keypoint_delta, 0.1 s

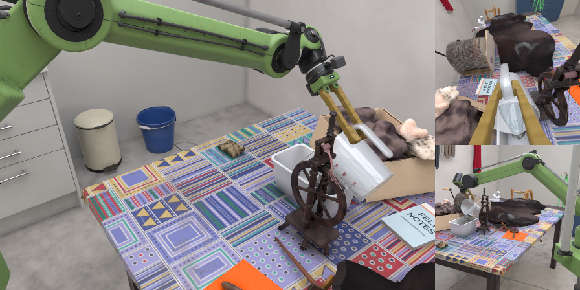R 318 454 749, 46 65 -60, -79 -2 -62, 18. Camera 1494, -1 53 84, 100 2 0

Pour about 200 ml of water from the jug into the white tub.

R496503505489495486517495508
